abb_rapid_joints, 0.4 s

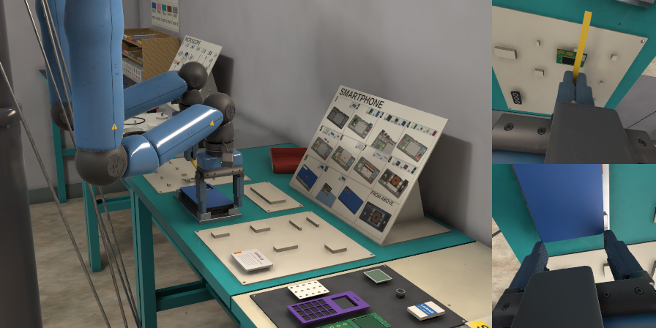R joints -23 -10 115 0 -105 -67, 349 -103 41, 0 -1 -100, 100 0 0, 79. L joints -14 -6 117 -11 -113 -80, 376 179 77, 0 18 -98, -100 0 0, 6. Torso joints 702. Base. Camera -170 -1396 585, 39 87 -31, 91 -41 0
T_ROB_R: MoveAbsJ [-23.1,-9.7,114.6,-0.4,-105.1,-67.1], vmax, fine, tool0;
T_ROB_R: g_MoveTo 79.0;
T_ROB_L: MoveAbsJ [-14.3,-6.5,117.5,-10.6,-113.2,-79.8], vmax, fine, tool0;
T_ROB_L: g_MoveTo 5.7;
Set_torso [702.2];
Set_base [0.0,0.0,0.0];

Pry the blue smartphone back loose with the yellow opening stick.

T_ROB_R: MoveAbsJ [-23.3,-9.8,113.8,-0.3,-104.1,-66.8], vmax, fine, tool0;
T_ROB_R: g_MoveTo 74.2;
T_ROB_L: MoveAbsJ [-14.2,-6.5,117.5,-10.6,-113.1,-79.9], vmax, fine, tool0;
T_ROB_L: g_MoveTo 0.0;
Set_base [-0.1,-0.1,0.0];
